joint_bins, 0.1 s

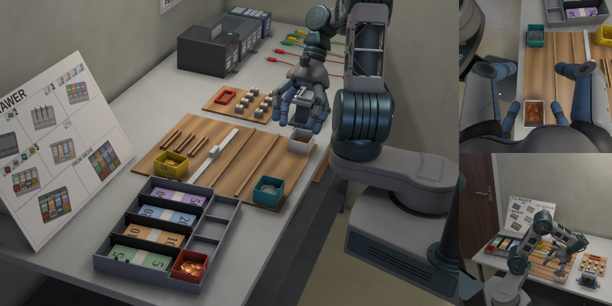R joints -16 71 22 111 -53 75 23, 427 -54 117, -15 57 -81, 83 -37 -41, 102, tips 0 -61 158, 61 0 157, 0 61 158, -60 0 158. Torso joints 538. Camera -261 1213 909, 49 -69 -53, -80 -60 4

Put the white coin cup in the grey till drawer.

131 126 133 123 130 129 125 163 128 128 128 128 128 128 128 128 128 128 128 128 128
